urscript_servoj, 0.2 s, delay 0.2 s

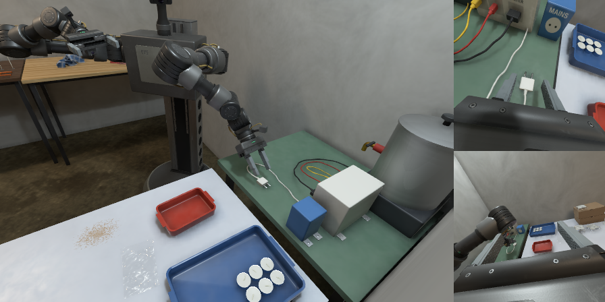R joints 98 45 -59 144 -44 -27 -44, 440 -43 429, 52 85 -7, 84 -53 -10, 110. L joints 104 -11 127 129 21 -47 48, 450 548 62, 45 57 -69, 79 -62 0, 52. Torso joints 629. Base. Camera 1118 541 604, -80 -16 -58, -23 97 5
servoj([1.7128, 0.7836, -1.0247, 2.5058, -0.7728, -0.4756, -0.7672]) # right
rq_move(0) # right
servoj([1.8189, -0.1853, 2.2233, 2.2538, 0.3634, -0.8134, 0.8347]) # left
rq_move(135) # left
set_torso([0.629])
set_base([0.000, 0.000, 0.0000])

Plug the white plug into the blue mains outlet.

servoj([1.7094, 0.7841, -1.0246, 2.5067, -0.7711, -0.4771, -0.7703]) # right
servoj([1.7887, -0.2140, 2.2384, 2.2562, 0.3208, -0.8244, 0.9032]) # left
set_base([0.000, 0.000, -0.0002])
